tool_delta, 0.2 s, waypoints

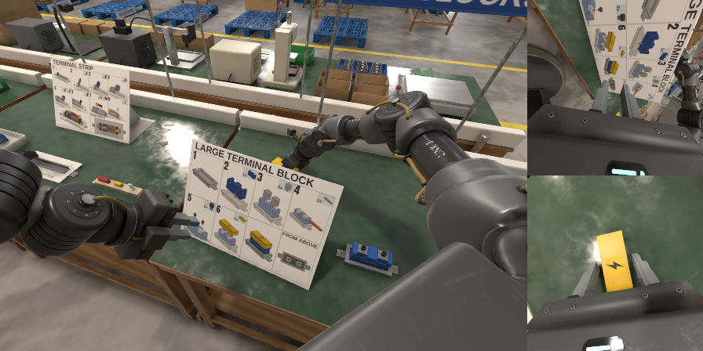R 83 668 696, -39 85 36, 68 1 73, 60. L -151 429 271, 49 77 42, 58 -64 51, 22. Head -29 46. Camera 1511, 0 72 70, 100 0 0

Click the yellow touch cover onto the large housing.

R501500502500500500471 L499500500 E501500
